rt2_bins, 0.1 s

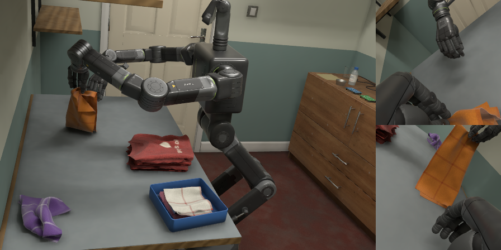R 502 -228 80, 9 22 -97, 36 90 24, 34, tips 15 22 124, 21 71 125, 4 71 125, -12 72 122, -27 74 109. L 582 51 219, 0 -8 -100, -4 100 -8, 0, tips 16 -39 125, 23 -51 126, 4 -51 126, -13 -47 122, -28 -49 109. Base. Camera 586 1617 784, -26 -88 -40, -96 23 13

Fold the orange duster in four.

0 128 128 128 128 128 128 163 128 128 128 128 128 128 128 128 128 128 128 128 128 128 128 128 132 132 128 128 128 255 128 128 128 128 128 128 128 128 128 128 128 128 128 128 128 128 128 128
